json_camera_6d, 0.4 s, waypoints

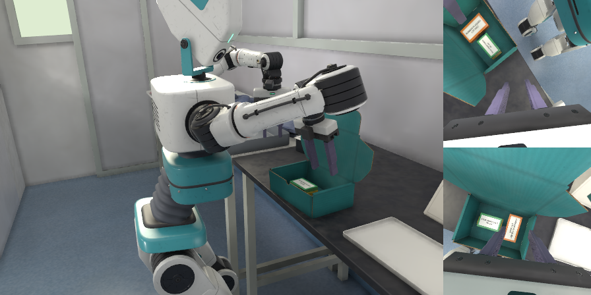R 315 62 1142, 30 85 43, 55 21 -81, 63. L 185 -51 1356, 5 94 32, -100 2 10, 44. Base. Camera 575, -5 -94 -32
{"right": {"position": [0.315, 0.062, 1.142], "rotation": [0.781, -0.476, 0.403, 0.548, 0.214, -0.808], "gripper": 0.063}, "left": {"position": [0.185, -0.051, 1.356], "rotation": [-0.085, 0.327, -0.941, -0.995, 0.020, 0.097], "gripper": 0.044}, "base": [0.000, 0.000, 0.000]}

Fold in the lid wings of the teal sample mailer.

{"right": {"position": [0.328, 0.035, 1.109], "rotation": [0.600, -0.468, 0.649, 0.763, 0.090, -0.640], "gripper": 0.051}, "left": {"position": [0.221, -0.058, 1.311], "rotation": [-0.085, 0.327, -0.941, -0.995, 0.022, 0.097], "gripper": 0.044}, "base": [0.000, 0.000, 0.000]}
